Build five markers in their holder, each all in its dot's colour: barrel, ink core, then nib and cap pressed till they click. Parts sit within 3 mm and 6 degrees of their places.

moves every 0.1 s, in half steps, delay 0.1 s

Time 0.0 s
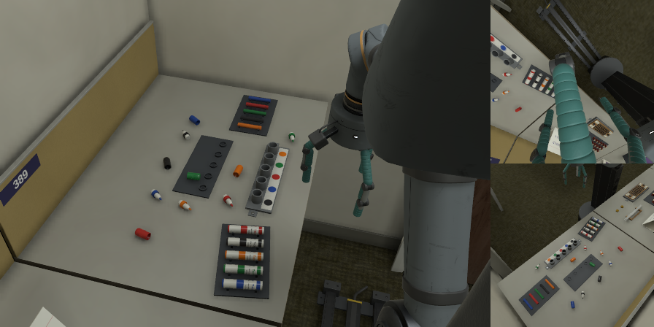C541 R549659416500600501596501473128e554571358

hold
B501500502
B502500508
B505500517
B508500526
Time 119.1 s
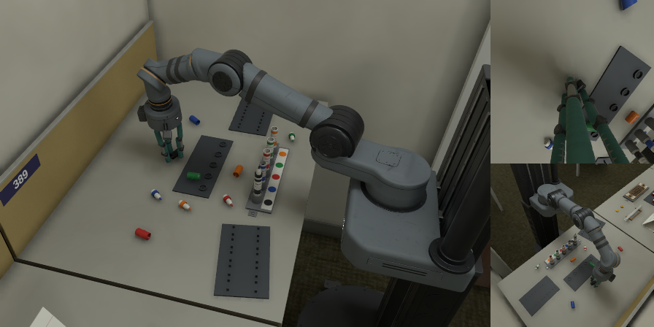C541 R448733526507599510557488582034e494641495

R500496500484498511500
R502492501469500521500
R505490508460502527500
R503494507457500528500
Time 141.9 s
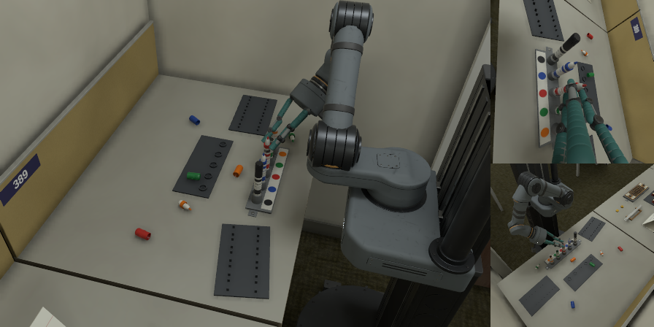C541 R523707509438566458447425461025e563612504

R500520500
R500520500
R500516500
R502518501
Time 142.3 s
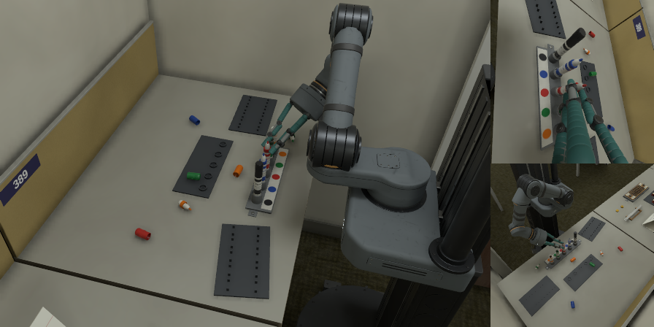C541 R523710509437565458447424461024e563615506

hold
hold
hold
hold
hold
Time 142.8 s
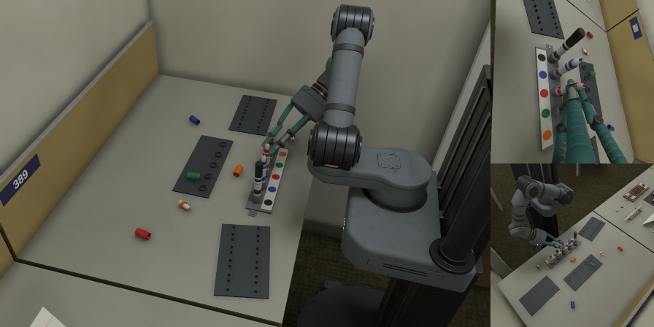C541 R523711509436564458448423462024e564616507

R500508500503498495507
R500502500503498495511
R500500500
hold
hold
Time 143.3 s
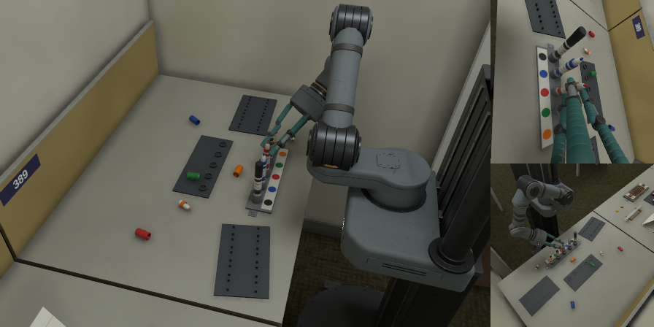C541 R523711509437565458447424461035e563615506

R502498501
R510488506
R520476514504496500500
R518464520517478506500
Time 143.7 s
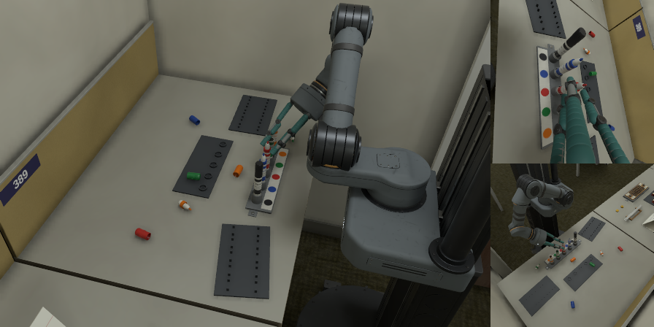C541 R524710509438566458447425461035e564614506

R509456524533458511500
R492464528543444514500
R479474531545436518500
R470488534543434521500
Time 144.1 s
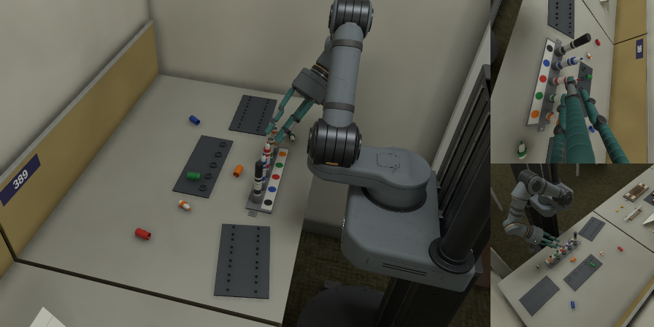C541 R526701515445572457466434433035e561609503

R464498537543434521500e463510508
R458506538543434521500e460516504
R456508534540434522500
R456510534539434521500
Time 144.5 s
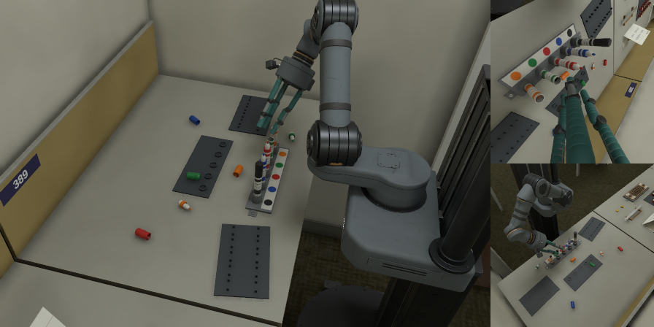C541 R519700522456579456515458410035e552610505

R456510534539432521500
R456510534539430521500
R454510533537430520500
R457512532535430519500
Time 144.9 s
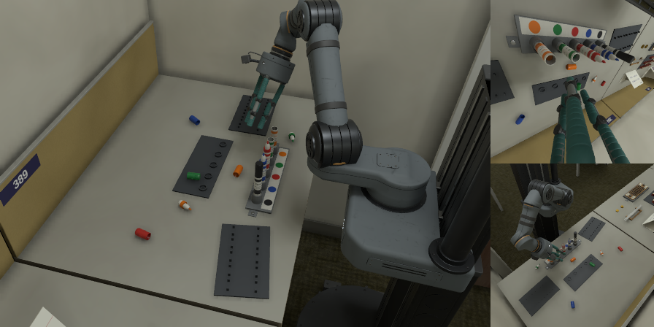C541 R509702530466585459563489423035e544613508

R458512531535428519500
R458512531534428518500
R456510530535428516500
R458512531533428515500
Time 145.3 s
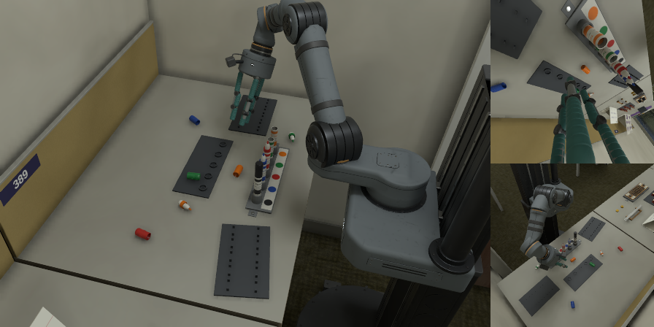C541 R500704536475591466594514468035e536616510

R461512530531426514500
R463514531529424513500
R461514530529426510500
R460516532529424510500
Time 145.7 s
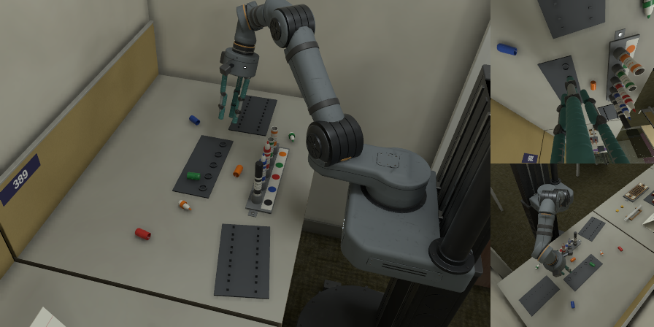C541 R491707543482595476594524526035e529618510

R460514532529424510500
R463516534528424508500
R465516535527424505500
R462516536527424505500
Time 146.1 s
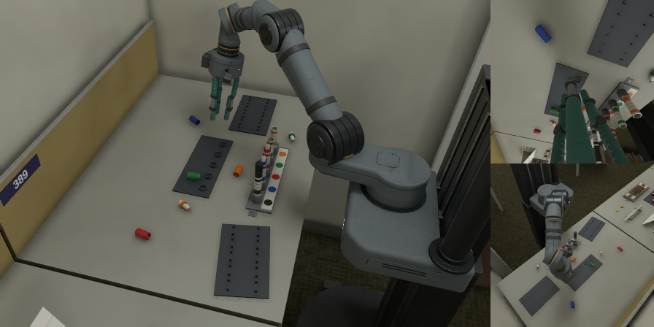C541 R483710550487598488562517577035e523622511

R463516538526424504500
R464516537527424502500
R465518539527422502500e479522499
R465518539526422499500
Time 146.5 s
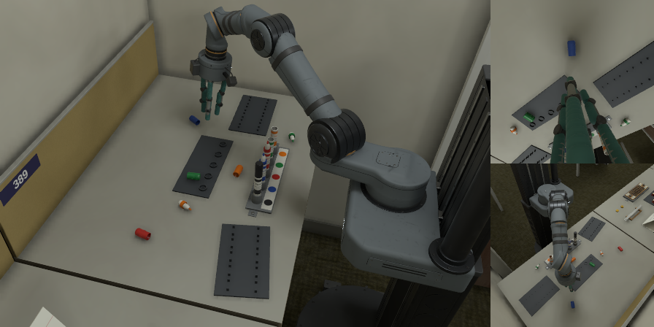C541 R475714558489599501510500600035e518625512

R466518538525424497500
R469518535525428497500
R477520530523434497500
R484516518515454498500
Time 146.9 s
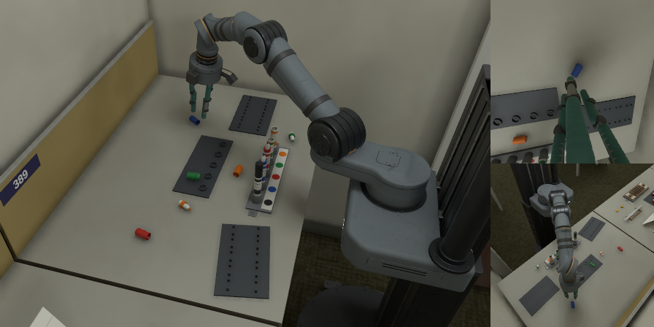C541 R468718566487598513455483588035e514630513

R494512510508476498500
R498506503503490499500
hold
hold
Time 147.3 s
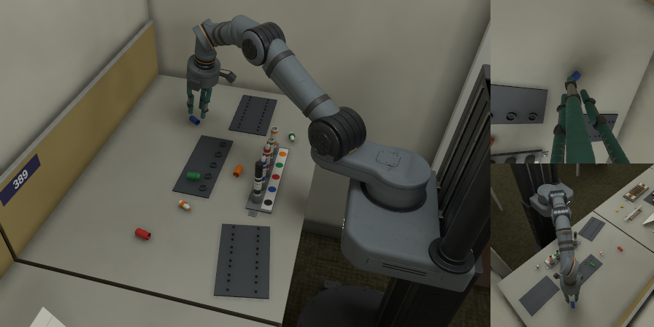C541 R466720569486598517435478573035e514632514

R495518504
R491538506
R490548508
R492542509
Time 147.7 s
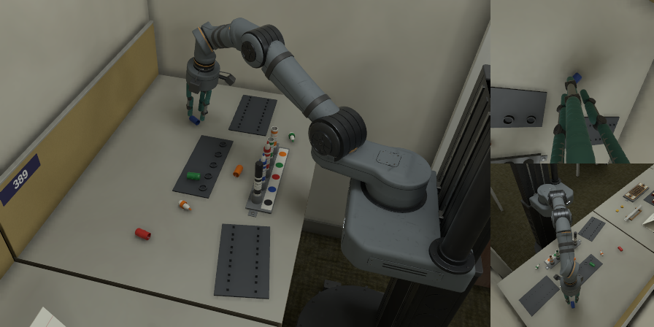C541 R465724569486598517435478573035e513635515

R496530507
R498518503502500501486
hold
R498502499
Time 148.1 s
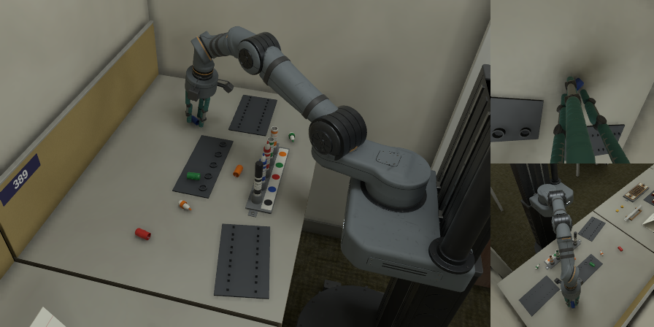C541 R464731571485597517436478573034e512640517

hold
hold
hold
hold
R501500498500498500506
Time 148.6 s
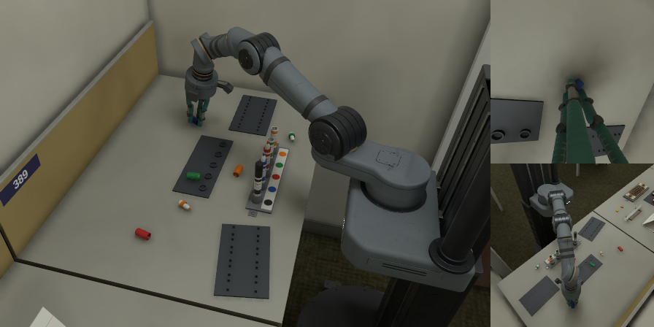C541 R464731571485597517436477573025e511640516

hold
R500500500
hold
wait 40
R500492500498502499500
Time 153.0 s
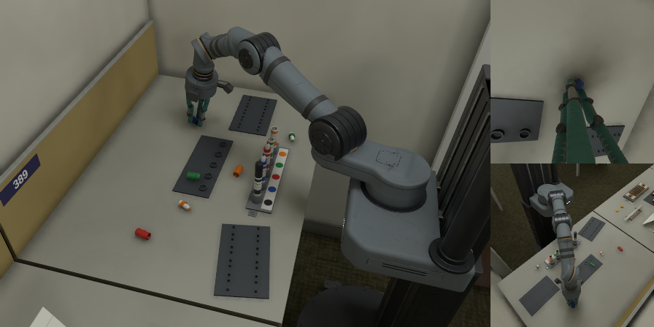C541 R464731571485597517435477572025e512640516

R500484496498508499500
R503482479498528499500
R505484456498548499500
R508486437498562496500
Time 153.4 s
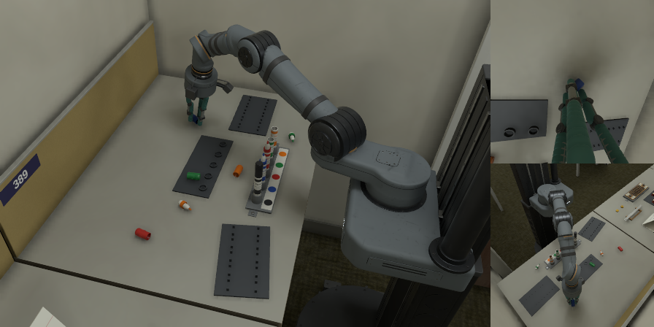C541 R464728568488598518446478581025e511638515

R510486429498568496500
R514488427498570496500
R515492425499572497500
R517500426500572496500e481498439
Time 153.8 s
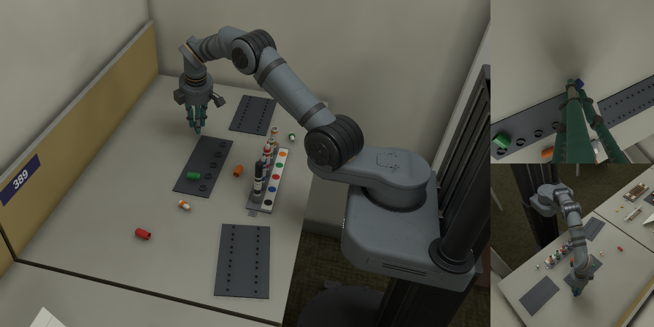C541 R466726553498598519491481598025e507631502

R517508426502572497500
R515512432504570498500
R514512443505564499500
R509512466504542498500
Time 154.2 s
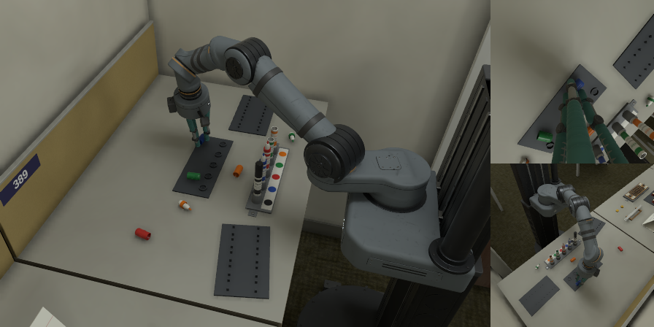C541 R469727537509598519541479589025e504630490

R504510486501522498500
R499510497
R500512500500502500510
R500508500502500501509
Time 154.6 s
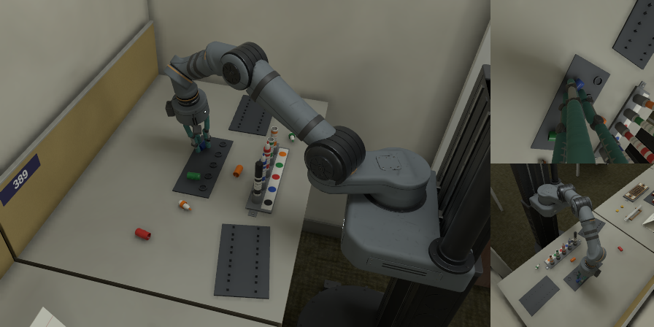C541 R470730534513597518554478581026e502632487

hold
hold
R500500500496500502500
R502496501482500510500
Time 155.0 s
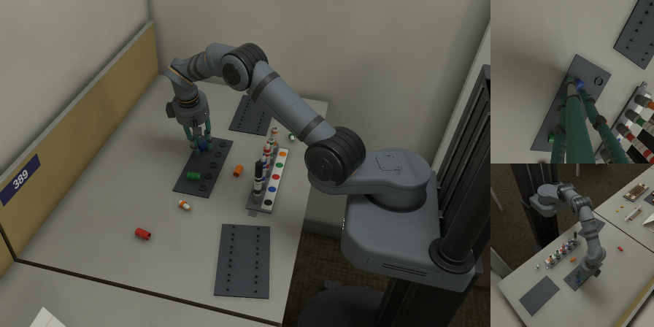C541 R470730534512597519554478581034e502632487

R502492504470500519500
R503494507462500524500
R502496504461500526500
R501498503461500526500
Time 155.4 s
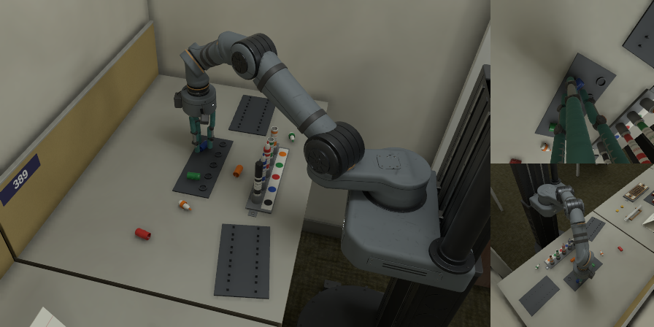C541 R471729535499600498555502583035e507631496

R501498503460500527500
R501500503458500526500
R501498505460500527500
R501498505460500527500
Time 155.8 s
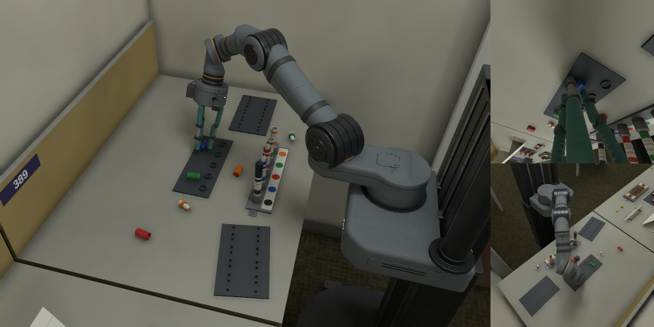C541 R471729536481593470552535578034e515635512

R502498504460500527500
R502500504461500526500
R501500503464502525500
R501500503476502516500
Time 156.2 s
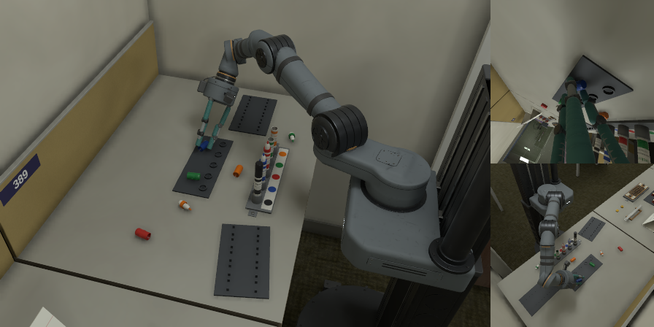C541 R471729536465577446542564564034e523646528

hold
hold
hold
R502504501
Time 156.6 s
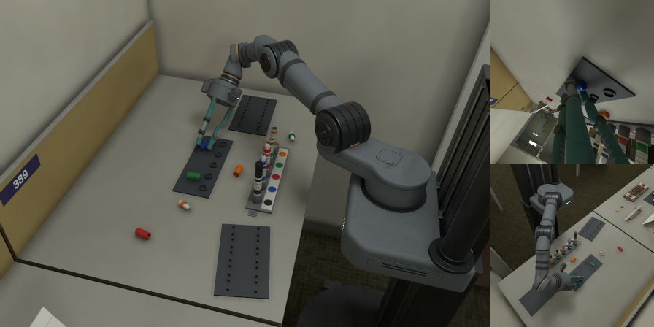C541 R471729536461571441539571559034e526653533

R502508501500502500488
R502508501
hold
hold
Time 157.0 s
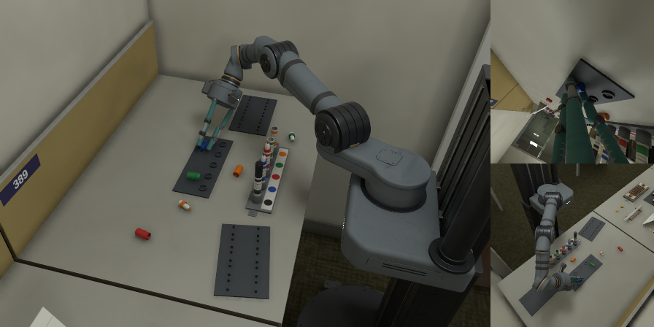C541 R472730537461571441539571558027e527653533

hold
hold
R500498500
R500490500501502498506
R502480497501502494500
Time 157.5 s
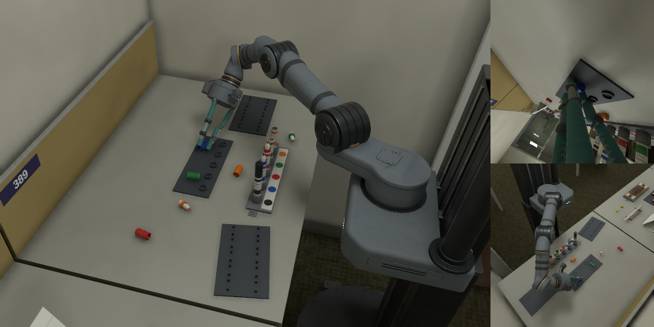C541 R472730537461571441539571559026e527653533

R512470484503508476500
R523464470504514455500
R535458458506518443500
R543458451509520438500
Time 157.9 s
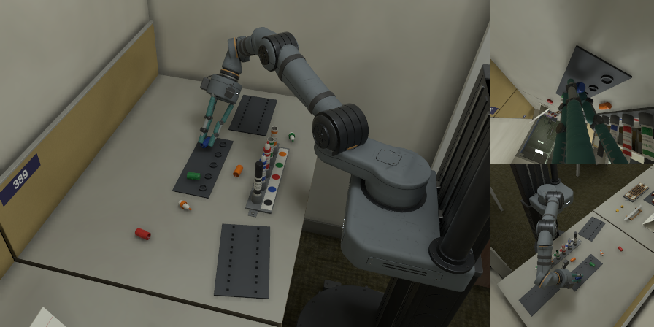C541 R474724534469577445554562556025e524643528

R550458448512522437500
R553458448514524438500
R555456444516526439500e473452421
R555458444517526440500
